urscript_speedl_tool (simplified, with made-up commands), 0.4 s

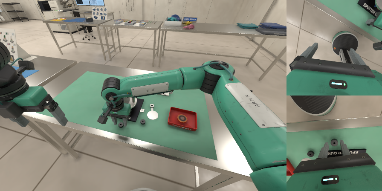R -110 469 313, 1 100 -1, -99 1 15, 40. L -306 293 199, 0 100 0, 100 0 3, 110. Camera 500, 0 68 74, 100 0 0

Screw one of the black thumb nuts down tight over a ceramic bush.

right: speedl(in_tool([0.000, 0.000, 0.022, 0.00, 0.00, 0.00]), a=5)
right: rq_move(163)
left: speedl(in_tool([0.000, 0.000, 0.000, 0.00, 0.00, 0.00]), a=5)
left: rq_move(0)
